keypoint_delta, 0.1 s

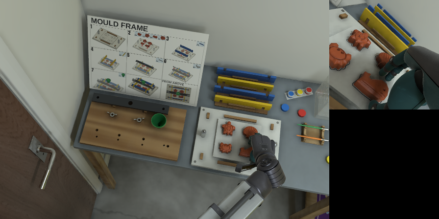R 300 1292 409, -1 100 8, 11 -8 99, 46, tips 16 17 122, 24 78 123, 7 78 123, -8 29 69, -17 31 60. Base. Camera 1318, 0 92 40, 100 1 0

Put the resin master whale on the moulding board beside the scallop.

R500501500499500492501499507t499493500i500501500m500501500r499501505l500500507 B500500500
